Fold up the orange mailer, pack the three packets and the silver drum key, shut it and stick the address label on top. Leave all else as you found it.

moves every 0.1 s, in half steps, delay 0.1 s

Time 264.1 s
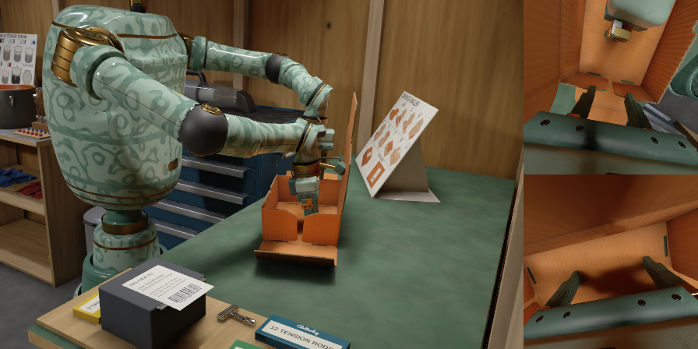C517 R536613512518598498485501401109e478546461 L537595550500600500401500514052e515529617

hold
hold
R502472497499500502488
R502428494499500502460
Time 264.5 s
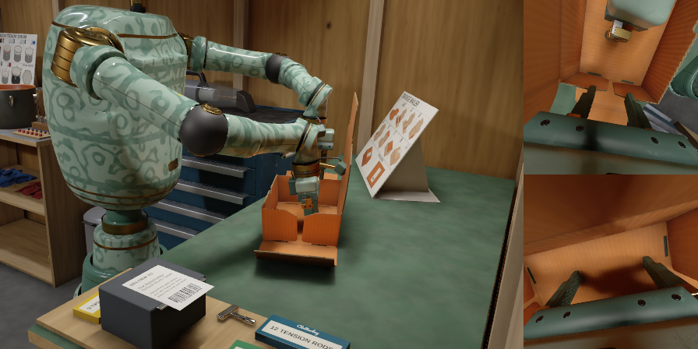C517 R536612511517599498485500401099e478545460 L537595550501600500401501514051e515529617

R501394488500500500464
R494396474500500500473
R487426445501500503500
R479458415500498507485
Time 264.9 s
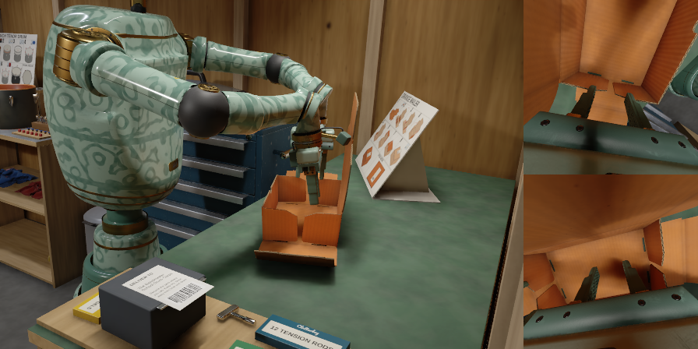C517 R535592505517598497485500401043e477534452 L537595550501600500401501514052e515529617

R474480397502498508500
R472488390502498508485
R470492389502498508500
R470492392502500508487
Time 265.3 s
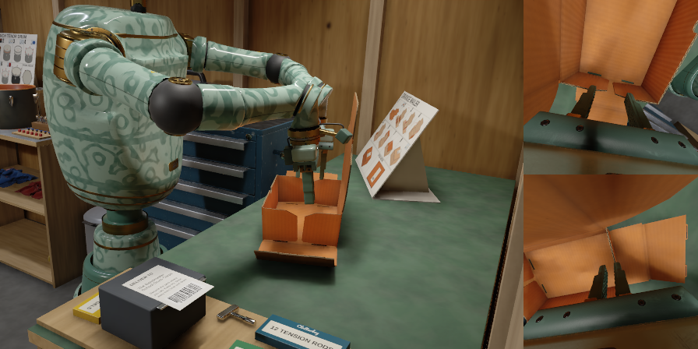C517 R529589483512599499486500401013e466532438 L537595550501600500401501514052e515528617

R474494390500500510500
R479498393500500510500
R486502390500500510500
R489510393500500510500
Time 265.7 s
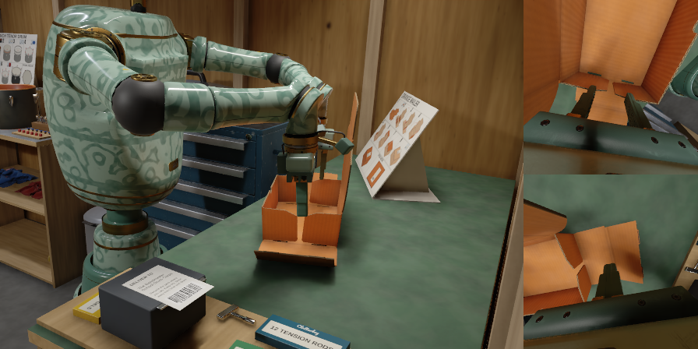C517 R525588461506600500486500401000e456530429 L537595550501600500401501514052e515528617

R494530401502500508500
R497552417500500507500
R499580448499500504500
R501592481
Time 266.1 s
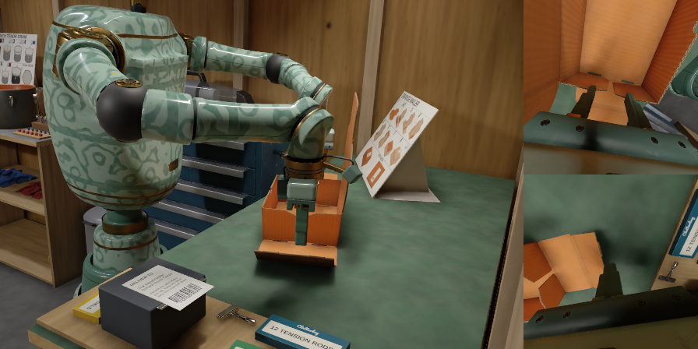C517 R524601443500600501486501401000e453534428 L537595550501600500401501514052e515528617

R501566498
R501526503
hold
hold
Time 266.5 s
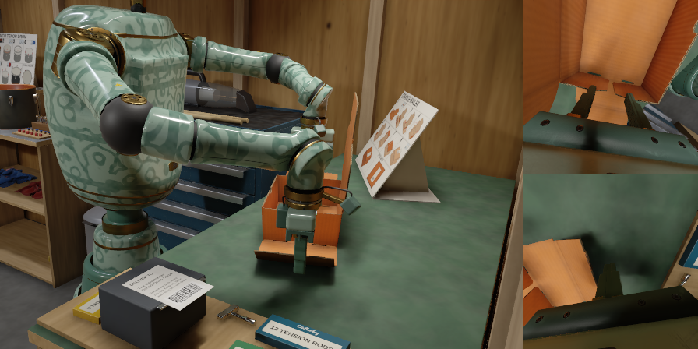C517 R524606443501600500486501401000e453538429 L537595550501600500401501514052e515528617

hold
hold
R504502501
hold
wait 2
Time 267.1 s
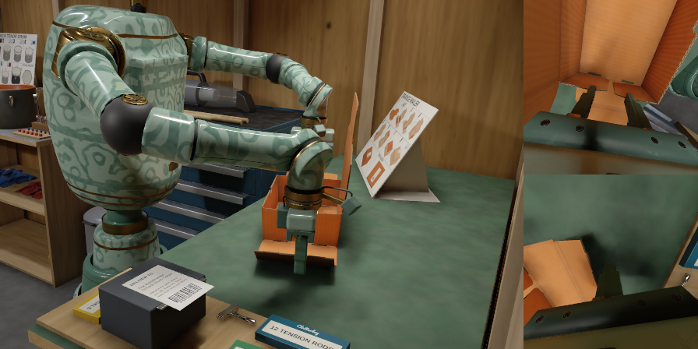C517 R524607443501600500486500401000e453538429 L537595550501600500401501514052e515528617

R500496517514498500512
R500490534530498499530
R503492534537500496500
R504504532538500495523
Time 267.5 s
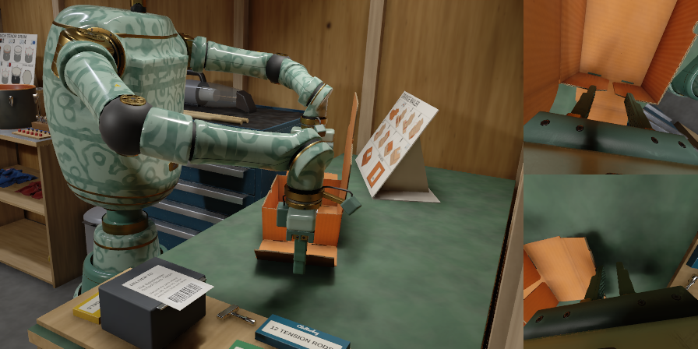C517 R524605447501599514487514402029e452539428 L537595550501600500401501514052e515529617

R505510525538500495500
R505512525538500495500
R505512538538500495500
R509510550535500495500
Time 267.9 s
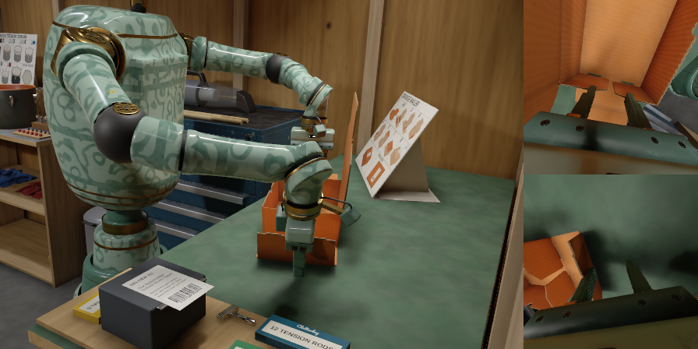C517 R525606452505591541487541410052e450543429 L537595550501600500401501514052e515529617

R509506557535498495500
R508500552535500495500
R507494546536500493500
R508494545536500493500
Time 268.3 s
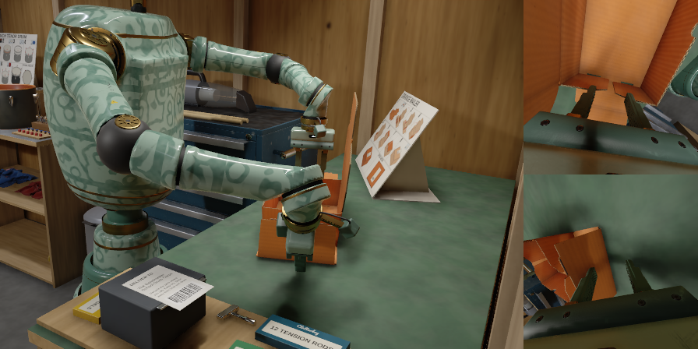C517 R526606464509575565490566425052e451549432 L537595550501600500401501514052e515529617

R506496543535500495500
R506494541532500496497
R505480535520500499500
R504468532507500500496
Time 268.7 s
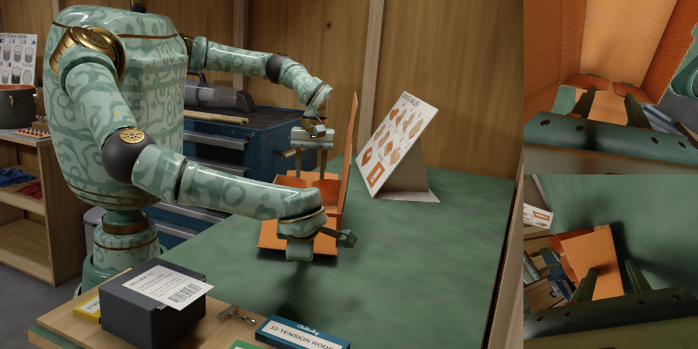C517 R527604472511559580492581441049e451553435 L537595550501600500401501514051e515529617

R506462533494500501500
R505468535487498501500
R505474538481498504500
R507478539475500505500e513468492
